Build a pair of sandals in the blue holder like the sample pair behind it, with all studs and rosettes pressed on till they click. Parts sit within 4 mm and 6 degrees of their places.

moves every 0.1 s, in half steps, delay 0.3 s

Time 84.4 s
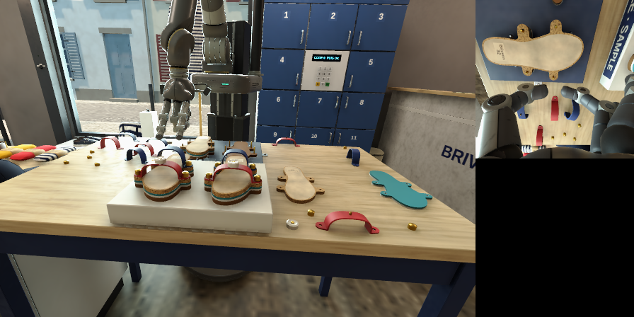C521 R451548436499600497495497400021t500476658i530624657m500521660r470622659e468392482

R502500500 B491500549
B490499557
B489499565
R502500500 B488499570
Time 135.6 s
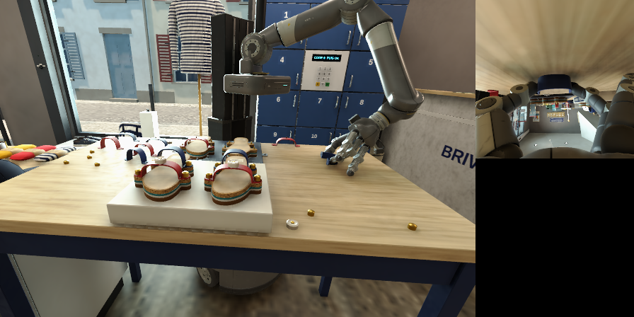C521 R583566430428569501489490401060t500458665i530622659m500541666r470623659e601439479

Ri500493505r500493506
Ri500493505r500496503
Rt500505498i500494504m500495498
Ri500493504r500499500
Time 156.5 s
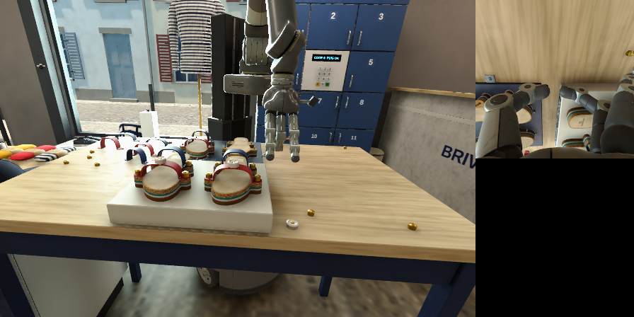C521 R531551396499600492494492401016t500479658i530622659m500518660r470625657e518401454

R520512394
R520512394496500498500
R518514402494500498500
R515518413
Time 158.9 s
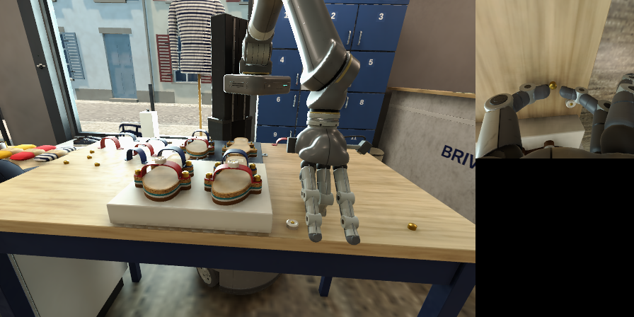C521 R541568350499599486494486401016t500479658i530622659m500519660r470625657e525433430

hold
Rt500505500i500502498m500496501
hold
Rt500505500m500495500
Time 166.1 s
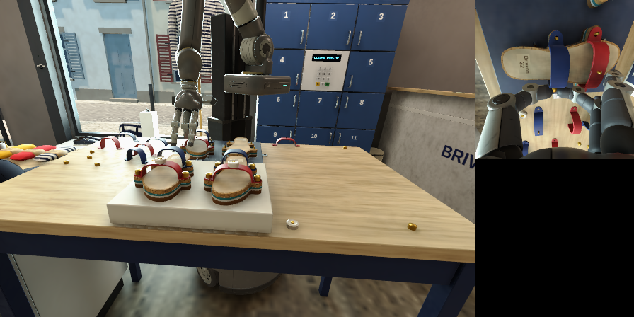C521 R454558452499599486493486401006t500484658i530603673m500514661r470595676e472395485

Rt500499500i500499500m500501500
Rt500498500i500499501m500502500
Rt500496500i500496502m500504500
Rt500495500m500505500
Rt500497500i500508495r500511494
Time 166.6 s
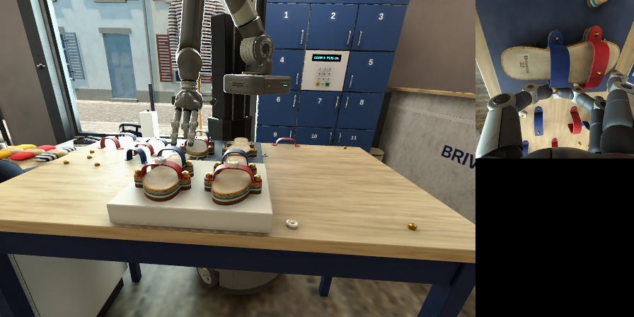C521 R454558452499599486493486401007t500483658i530603673m500514661r470595676e472395485

Ri500516489r500517491
Ri500515490r500520488
Ri500511491r500516489
Ri500511491r500512490
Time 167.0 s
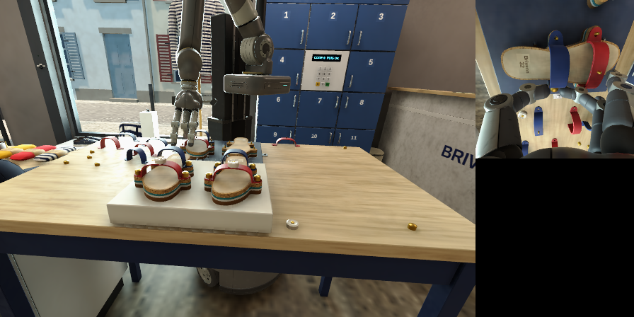C521 R454558452499599486493486401016t500479658i530608670m500519661r470604672e472395485

Rm500499500r500509492
Rr500506495
R500498500
R500482500i500501499r500502499
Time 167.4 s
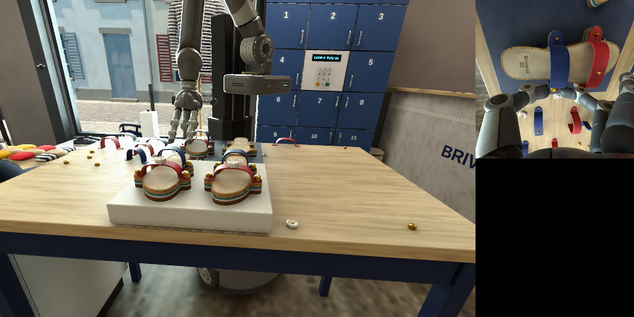C521 R454558452499599486493486401016t500479658i530623658m500519661r470622659e472395485

R502464500i500501499
R506446496
R511436491
R519436484
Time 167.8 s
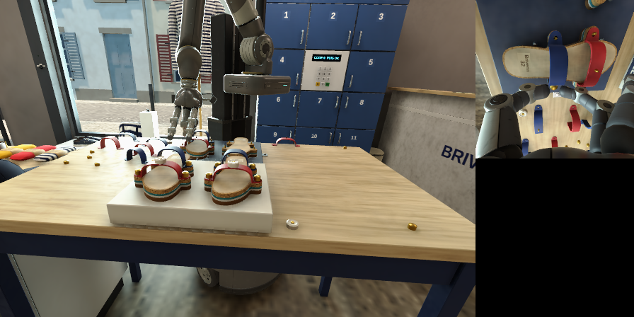C521 R454554452499599486493486401016t500479658i530624657m500518661r470625657e476392487

R528442476
R538452469
R545464462
R554474454
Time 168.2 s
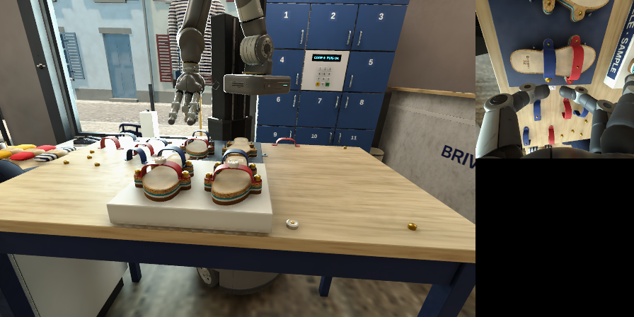C521 R459540448499599486493486401016t500479658i530625657m500518661r470625657e492385492

R564482445
R573492440
R579498436
R581504433
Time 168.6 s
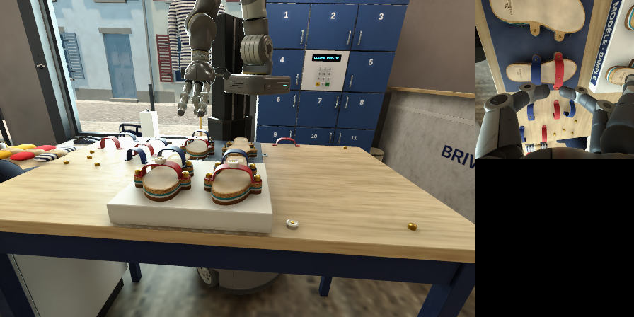C521 R471534438499599486493486401016t500479658i530625657m500518661r470625657e502382492

R581506433
R581506433
R581508433
R581508431
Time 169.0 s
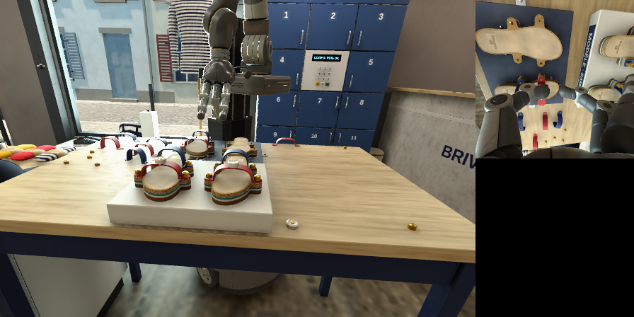C521 R489534424499599487493487401016t500479658i530625657m500518661r470625657e508383484

R581506433
R581506433
R581506433
R581508433
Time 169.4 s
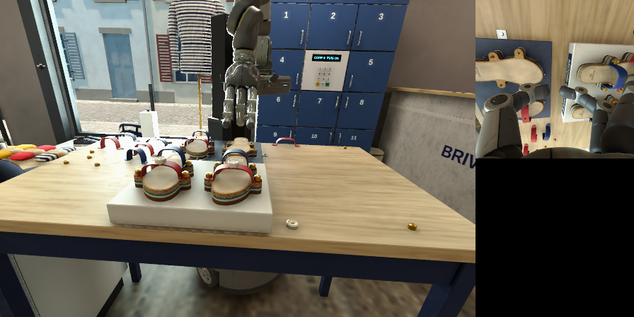C521 R507536409499599487493487401016t500479658i530625657m500518661r470625657e516387475

R581508433
R581508433
R581506433
R581506433
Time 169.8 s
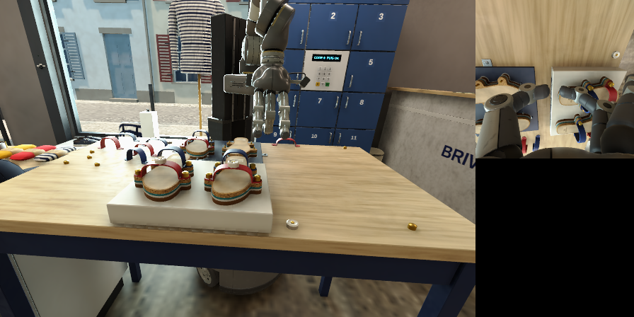C521 R525538394499599487493487401016t500479658i530625657m500518661r470625657e525393465

R581508433
R581508433e535538461
R581506433498498500500
R581506433
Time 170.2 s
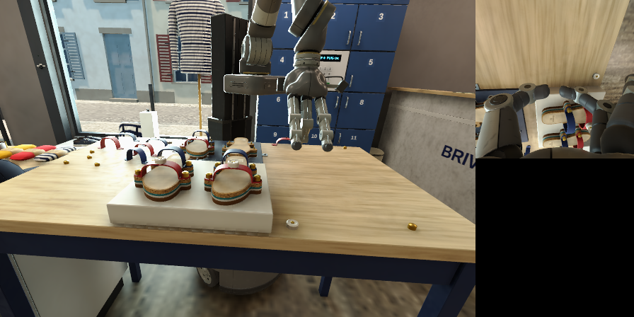C521 R543539379499599487493487401016t500479658i530625657m500518661r470625657e535400457

R581508433
R581510433
R579512434
R577516436
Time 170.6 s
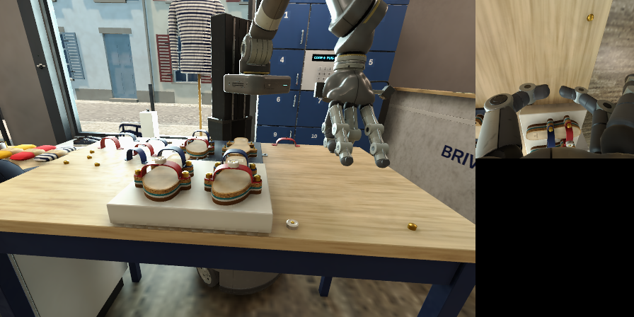C521 R562541364499599487494487401016t500479658i530625657m500518661r470625657e545411448

R575520438
R566528447
R556536453
R543546464
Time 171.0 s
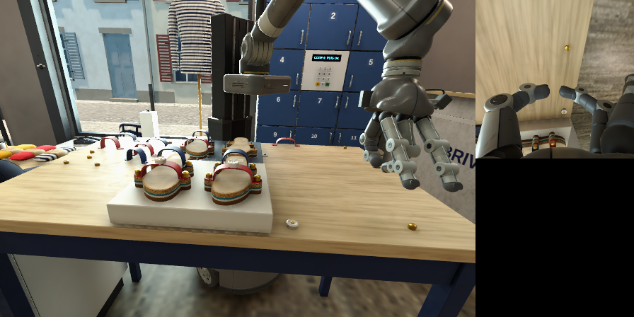C521 R581545348499599487494487401016t500479658i530625657m500518661r470625657e554427440

R530552474
R515550485
R506542494
R500524500
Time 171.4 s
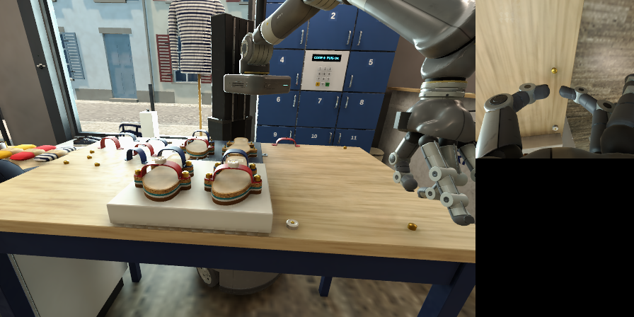C521 R589554341499599487494487401016t500479658i530625657m500518661r470625657e559444434

R500506500
hold
hold
hold
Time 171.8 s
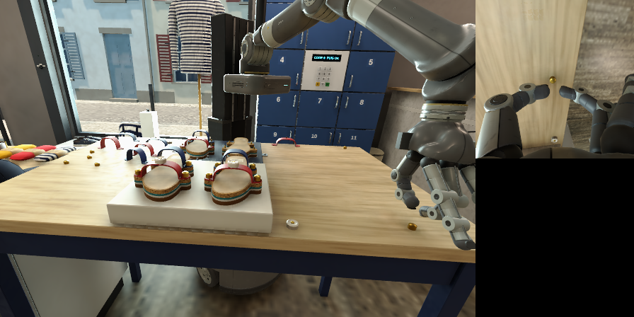C521 R590560340499599486494486401016t500479658i530625657m500518661r470625657e559449433

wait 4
R500516500
R498530498
R498536498
R500530498
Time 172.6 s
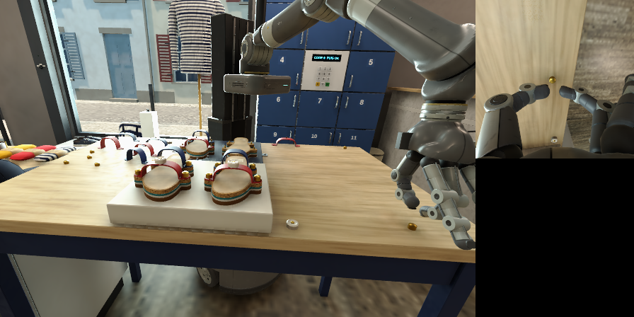C521 R590560340499599486494486401016t500479658i530625657m500518661r470625657e559449433

R500522500
R502512498
R500506500
hold
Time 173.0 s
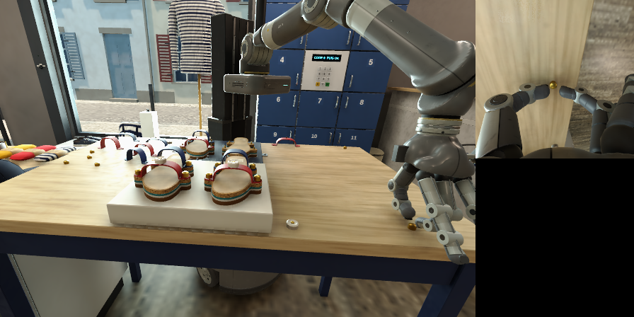C521 R590568340499599486494486401016t500479658i530625657m500518661r470625657e560454432

hold
Rt500505500m500495500
hold
Rt500505500m500494500
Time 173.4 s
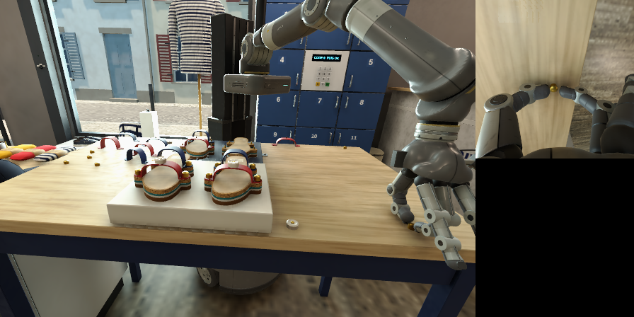C521 R590569340499599486494486401016t500479658i530625657m500518661r470625657e560455432

Rt500504499m500494499
Rt500499499m500499499
Rt500501498i500498502m500496497r500499501
Rt500504497i500493506m500492495r500495504
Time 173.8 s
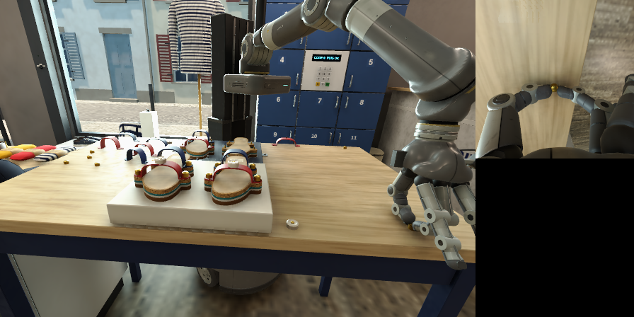C521 R590569340499599486494486401007t500483659i530625657m500514661r470625657e560455432

Rt500506497i500493506m500490495r500491508
Ri500492506
Ri500492506m500490495r500492506
Ri500492506r500492506
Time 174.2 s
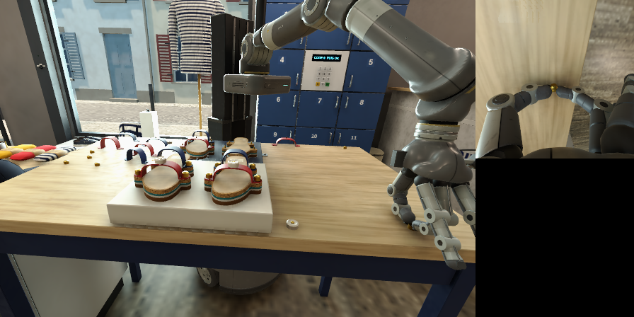C521 R590569340499599486494486401007t500483658i530621660m500513660r470622660e560455432

Ri500492505r500492506
Ri500492505r500492505
Ri500492505r500496503
R500492500i500492505
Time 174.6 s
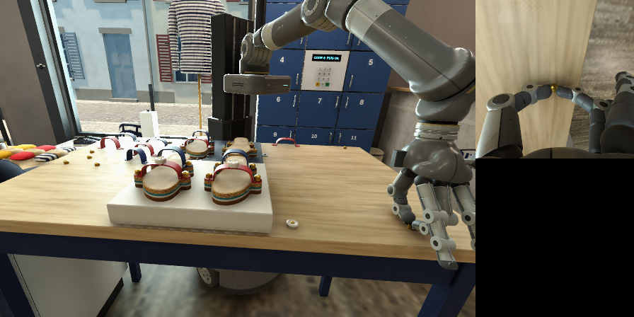C521 R590569340499599486494486401007t500483658i530612667m500513660r470612667e560455432

R500480500i500492505r500498501
R496462504i500494503r500500499
R491446511
R482442524
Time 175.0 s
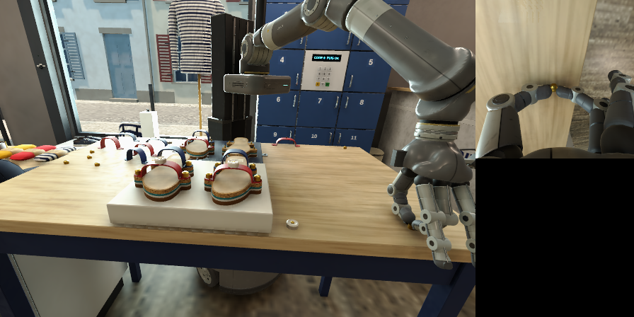C521 R590568340499599486494486401007t500483658i530602673m500513660r470607671e560453432

R473450534i500498500
R462458547
R451466560502500500500i500498501
R442474573
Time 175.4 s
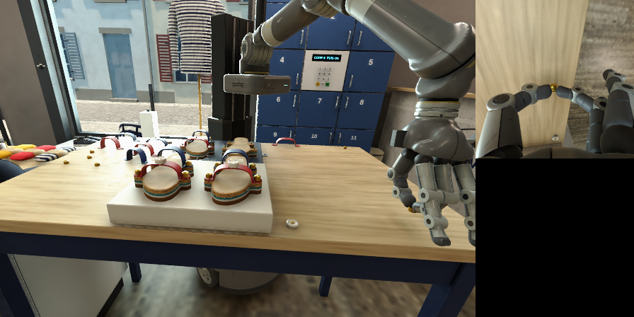C521 R587557344499599486494485401007t500483658i530597675m500513660r470602674e558439436

R436484581
R432492584
R430496584
R428496582
